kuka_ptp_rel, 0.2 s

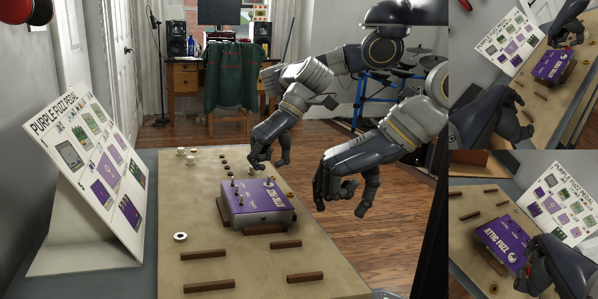R joints 30 70 -89 115 38 -87 69, 435 -32 87, -2 -1 -100, 98 22 -2, 13, tips 17 27 106, 18 67 107, 6 44 73, -10 40 65, -21 39 59. L joints 80 58 -75 128 62 -82 12, 398 226 131, 2 -1 -100, -91 42 -2, 28, tips 15 -17 124, 15 -76 125, 6 -43 74, -10 -40 66, -21 -39 59. Torso joints 485. Base. Camera 669 680 405, -17 -93 -34, -99 17 1

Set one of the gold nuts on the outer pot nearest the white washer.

R: PTP_REL {A1 12.80, A2 2.31, A3 -2.16, A4 2.33, A5 11.68, A6 14.97, A7 -24.27}
R: GRIP(11.8)
L: PTP_REL {A1 0.10, A2 -0.07, A3 -0.05, A4 -0.08, A5 0.01, A6 0.07, A7 -0.16}
L: GRIP(27.5)
